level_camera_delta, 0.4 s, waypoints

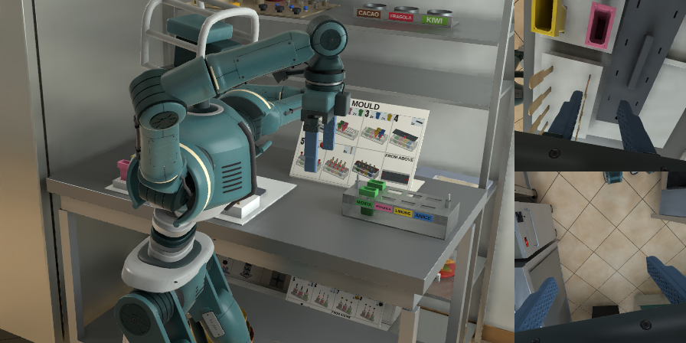R 120 438 1213, 0 100 0, 33 0 94, 110. L -107 786 2142, 1 100 0, 49 0 87, 44. Base. Camera 930, 1 36 93, 100 -2 0

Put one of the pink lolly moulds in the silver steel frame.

R500500500 L422509521500500501500 B500500500
